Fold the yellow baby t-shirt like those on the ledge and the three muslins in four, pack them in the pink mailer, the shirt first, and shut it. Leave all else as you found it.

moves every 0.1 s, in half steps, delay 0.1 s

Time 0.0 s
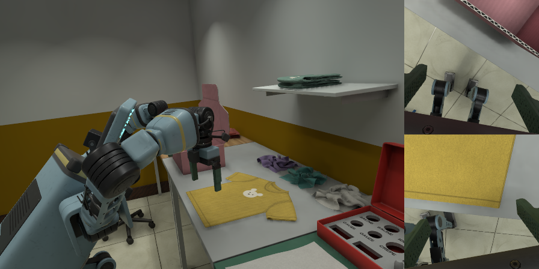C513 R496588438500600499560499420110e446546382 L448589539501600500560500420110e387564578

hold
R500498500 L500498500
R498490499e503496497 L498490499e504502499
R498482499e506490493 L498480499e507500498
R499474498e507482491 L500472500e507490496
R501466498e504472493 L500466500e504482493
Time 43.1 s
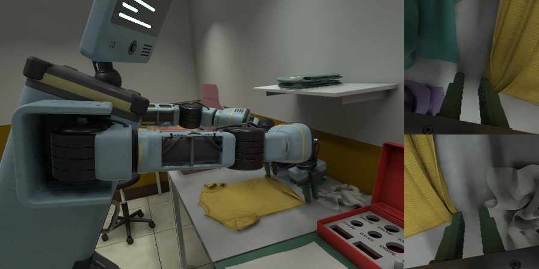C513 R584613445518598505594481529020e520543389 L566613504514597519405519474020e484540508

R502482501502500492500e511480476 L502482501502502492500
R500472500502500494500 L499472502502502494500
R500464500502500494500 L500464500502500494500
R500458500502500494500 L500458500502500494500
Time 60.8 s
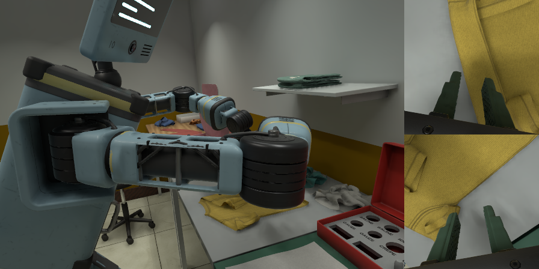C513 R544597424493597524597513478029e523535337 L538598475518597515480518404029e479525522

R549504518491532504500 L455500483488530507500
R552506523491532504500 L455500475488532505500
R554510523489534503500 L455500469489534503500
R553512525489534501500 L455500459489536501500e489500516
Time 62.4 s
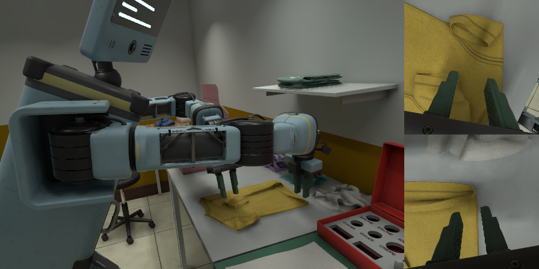C513 R573605441499600502544502410025e523537381 L515599437510596475411498455035e479531522

R505506512498516499500 L505514458497514497500
R503506511498514499500 L505514460497514497500
R501506511496512499500 L506514464497514497500
R500504508498512499500 L506512471499512498500
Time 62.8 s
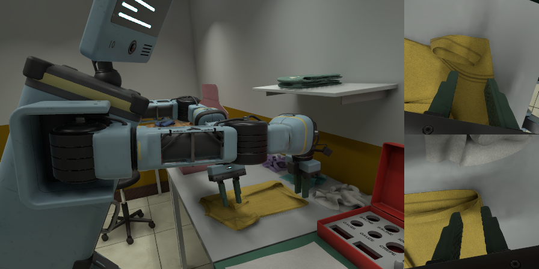C513 R574606443500600501534501406025e521539387 L516603429509595471406498466035e482534516

R498504506498510499500 L506510477499508498500
R499502504 L504506485
L502502494501502498500
hold
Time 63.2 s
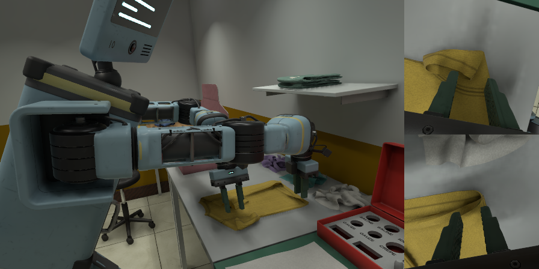C513 R574607444500600500529499404025e520539390 L517604424509595470404500471035e483537511

L499500502500500500500
R501500498
R501508496 L502508499
R501516496 L507514498
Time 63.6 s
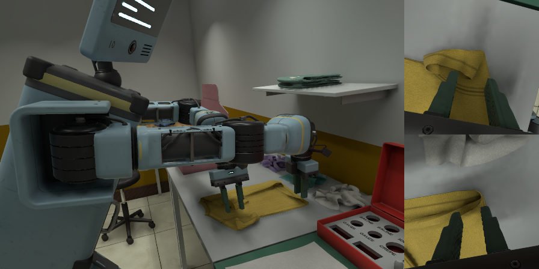C513 R574607444500600500529499404025e520539390 L517604424509595470404500471035e483536511

R500522494 L509520496e502506492
R499522496 L511522497e503506490
R500522494 L507522498
R499520498 L504518501
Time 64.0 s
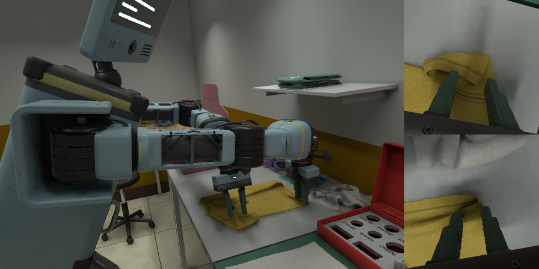C513 R574612443500600500529500404025e520541390 L519609424509595470404500471035e484538509

R501516498 L500516500
R500512500 L500512500
R500508500500502500497 L500508500
L500506500
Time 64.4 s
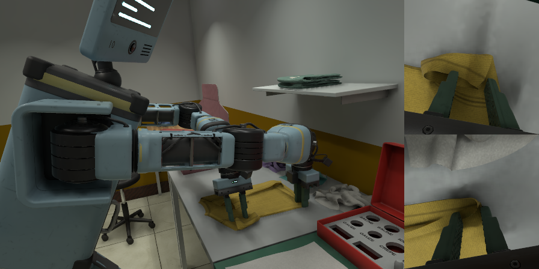C513 R574615443500600500529500404024e520543390 L519612424509595470404500471035e484540509

R501506498
hold
hold
L502500501
R501506498500500500503
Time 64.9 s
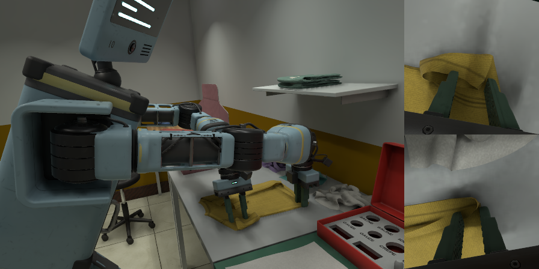C513 R574615443500600500529500404022e519543390 L519612424509595470404500471035e484541509

hold
hold
R500504500498500501497
hold
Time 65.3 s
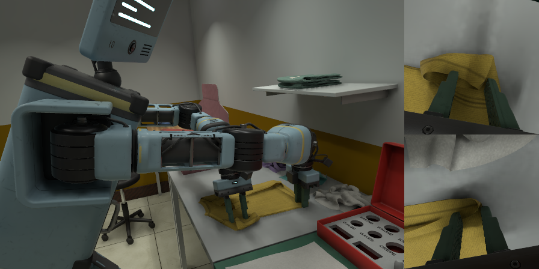C513 R574615443500600500529500404024e520544390 L519612424509595470404500471035e484541509

hold
hold
L500500500500500500495
L502500501
R500506500500500500503
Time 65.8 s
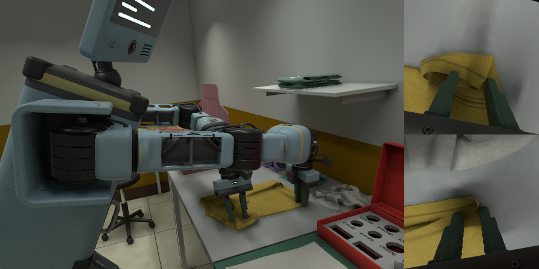C513 R574615443500600500529500404022e519544391 L519612424509595470404500471030e484541509

hold
R500504500500500500490 L502500501500500500494
R499504504498500499490
R498504506498500499490 L502502501500500500494
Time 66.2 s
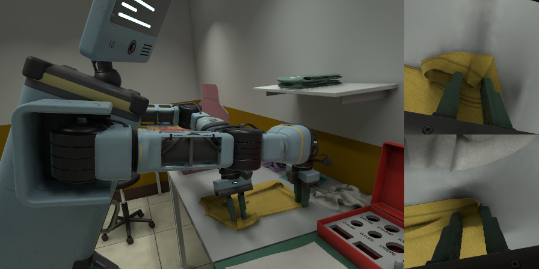C513 R574615443500600500529500404024e519544391 L519612424509595470404500471024e484541509

R497504503500500500496 L502502501
R496504505500500500493 L502502501500500500491
R498504506500500500495 L502500501500500500491
R498504508 L504500501500500500495
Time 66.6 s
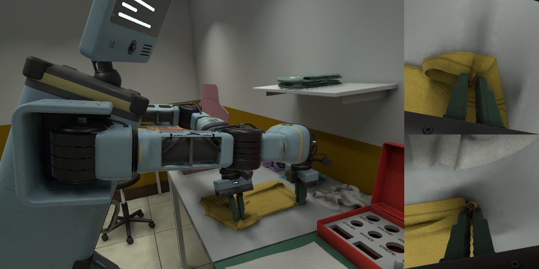C513 R573615444500600500528500404005e519544392 L520613424509595471404500471008e484541509

L504502501
L502502501
hold
hold
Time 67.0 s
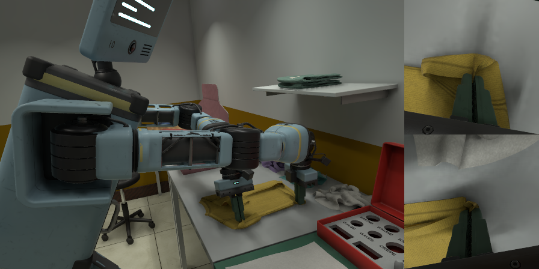C513 R573615445500600500528500404003e518544393 L520613424509595471404500471002e484541509

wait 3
L499492504498500499500
R500502500 L498482508496500499500
R500500500 L499476512494500498500
R500498500 L498474514494500498500
R500496500501500498500 L496470515494500498500
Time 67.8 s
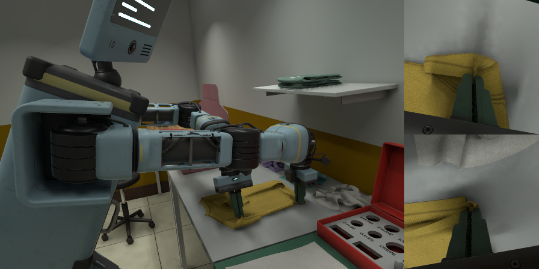C513 R573614445500600500529500404003e518544393 L520610426510594468404500471002e483540512

R500496500501500498495 L493468519494500498500
R499494502 L494470523492500498500e486482536
R499492504e502488499 L493470525492500500500
R497492503501500498500 L492472527494500500500
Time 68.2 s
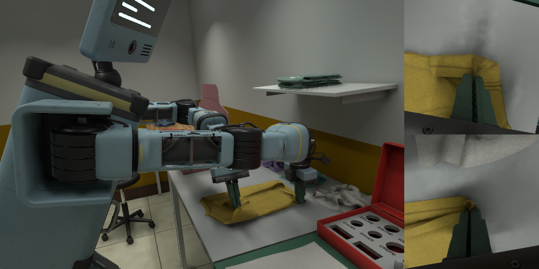C513 R573614445501600500528500404002e519543392 L519603430511593464404500471002e480537519

R499492504499500496500 L491472531
R499492504497500495500 L490474535
R498490506498500493500 L489474539
R495490509498500491500 L489478540
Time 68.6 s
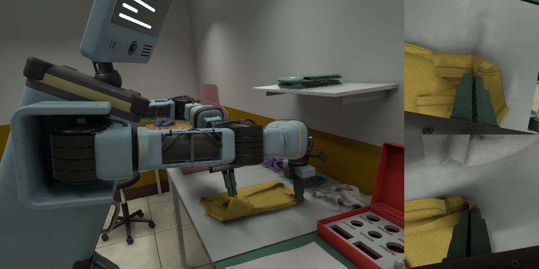C513 R573612446503600499529498404002e520541390 L517597436511591461404500471002e476534526

R497490512499498489500 L491484541
R496490513497498489500 L489494539
R496490513493500488500 L489502539
R493490519492500485500 L490508537e475498528
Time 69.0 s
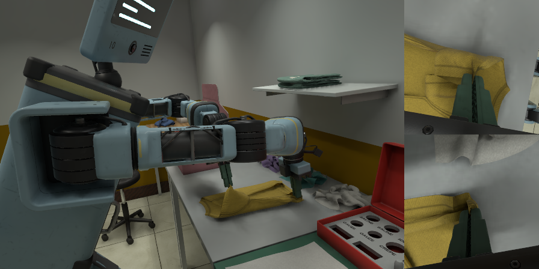C513 R572609448511599498529495404002e521538389 L514593445511591461404500471002e471532534

R494490521490498483500 L490512537e476498527
R494492523490498483500 L491516533
R492496521490498483500 L491518531
R492498521490498483500 L494516528499500498500
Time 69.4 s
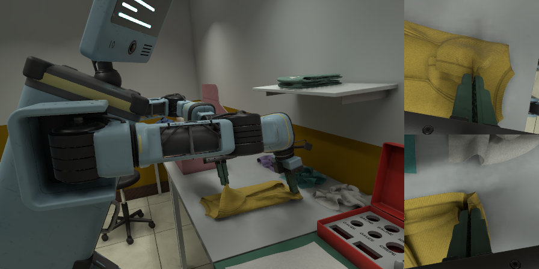C513 R571607453523597492528485405002e520536393 L512596453511591461404499471002e466533539

R495500519490496485500 L494516523
R495504517489496487500 L493518519498500499500
R496506515489498487500 L495520519498500499500
R496506513491498487500 L496520515496500499500
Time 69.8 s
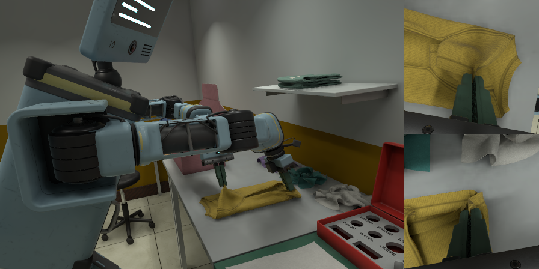C513 R569607457535593485528475408002e517536398 L511599458512591460404500471002e461535543

R496506513493498488500 L497518512
R497506512494498490500 L497516510
R497506510494498492500 L498512508
R499504504 L498506506498500499500
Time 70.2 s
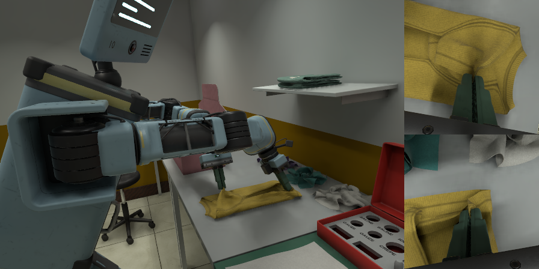C513 R569608460543588481527467409002e514537403 L510604461513590459404500471002e459538545

L499502502
hold
R500500500
hold
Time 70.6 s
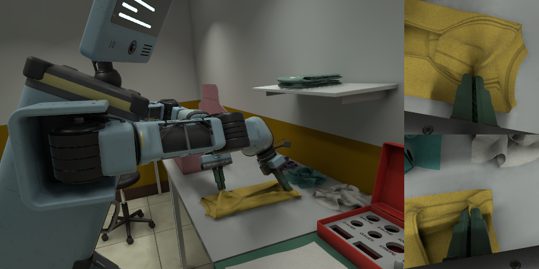C513 R568609460545587480527465410002e513538404 L510604462513590458404500471002e458538546

hold
R499502502501500498500 L499504504
R498504506502500499500 L498506506
R498504508502498499500 L497508510
R498504508505498497500 L497510512
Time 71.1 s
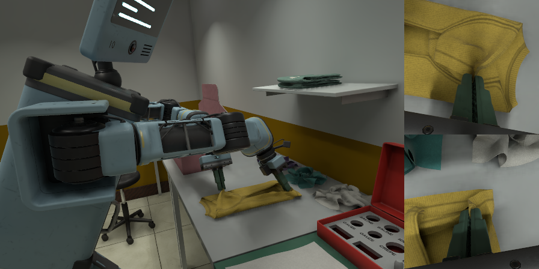C513 R568609461545587481527466410002e513538404 L509605462513590458404500471002e457539546

R498504508 L496512513
R498504508505500497500 L496510513
R497506510 L496510513
R498506508502498499500 L497510512
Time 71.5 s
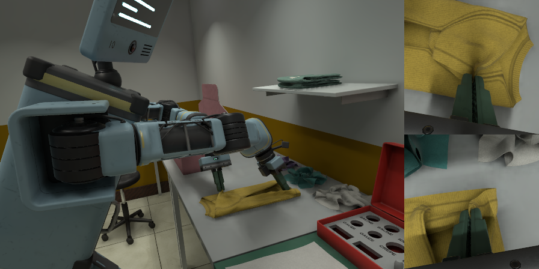C513 R568610463547587484527469409002e514538404 L509607465513590458404500471002e455540548

R498504508502498499500 L497508510
R499502504502500499500 L498506508
L498504506
hold
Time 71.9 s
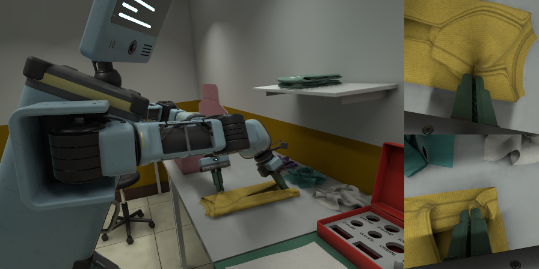C513 R567611464548587486527470409002e513539404 L508609467513590458404500471002e454540549

hold
hold
R500500500500500500514 L500500500500500500513
hold
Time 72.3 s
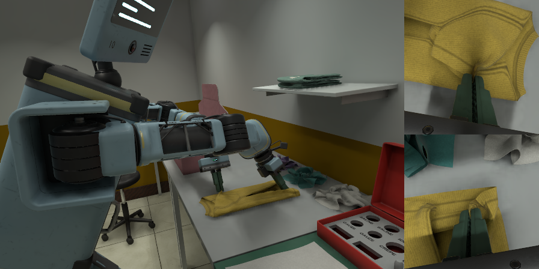C513 R567611464548587486527470409002e513539404 L508609467513590458404500471004e453540549

hold
hold
L500500500500500500507
hold
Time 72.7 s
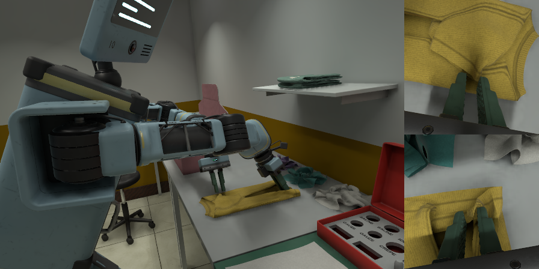C513 R567611464548587486527470409016e513539404 L508609467513590458404500471022e453540549

R499500502500500500504 L500500500500500500505
R498500506502500499500
R497498510506500500505 L499496502500500500504e502490501
R497496512508500500500 L497492503
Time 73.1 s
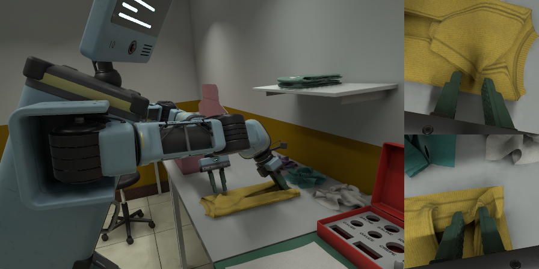C513 R567611465548587487527471408022e513539404 L508609467513590458404500471031e453540549

R497492512508498500500 L499488504
R495488511510498503500 L498486506502500501500
R496486505509500505503e510482488 L498484508506500502503
R496480499510502509500 L495478509508500502500
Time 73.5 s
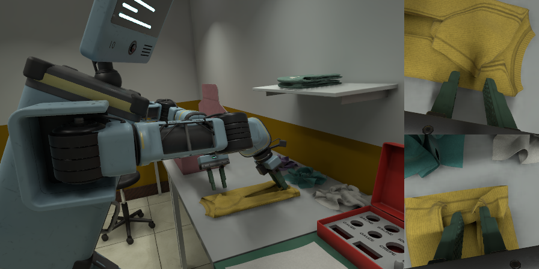C513 R566609467547588493528478407025e515537402 L507606469513590459404500471034e453538549

R495472495510502509500 L493472510510500503500
R494464492510500509500 L492468512510500503500
R491460489509500511500 L492464514510500503500
R494468492 L493472510507500504500
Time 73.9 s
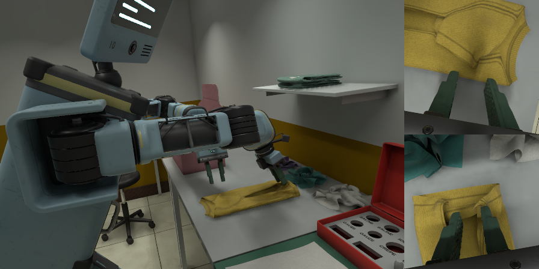C513 R565603466541591500529487405025e518533397 L506600471511593465404500471034e453534550

R497486497 L497486503
hold
hold
R500500500502500501500 L500500500
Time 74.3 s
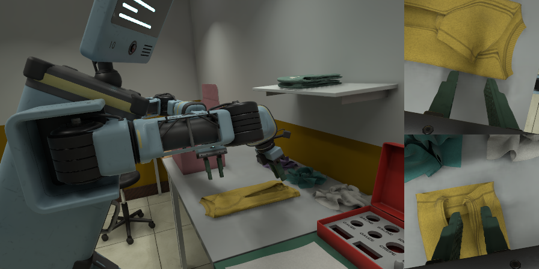C513 R564600465539592501529489405025e520530393 L505597472510594467404500471034e453532550

R500500500
hold
R495500495499498502500 L498502499
R487498488498492501503 L496502499
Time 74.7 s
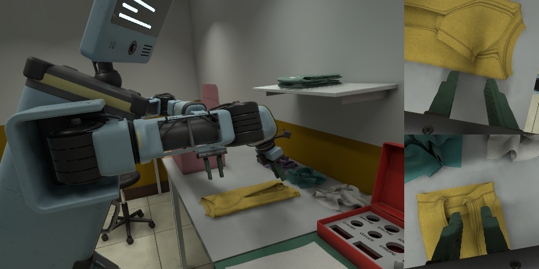C513 R564600465539592502529489405025e520530393 L505597472510594467404500471034e453532550

R479494480498486501500 L495502496502500499500
R472494475499482504500 L495502496
R468494472498480506500e514480458 L495504496504500501500
R464494471498478506500 L493504496504500501500
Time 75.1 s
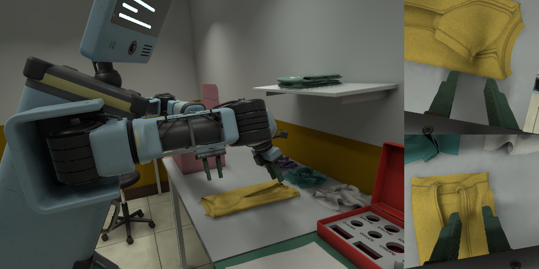C513 R559599461536593504539489409028e522528387 L504598471510594468404500471034e453532550

R462494471496474505500 L491504495
R459498468496474505500 L489506495504500499500
R457496467496472505500 L491506495
R455496467498470506500 L491504493504500501500
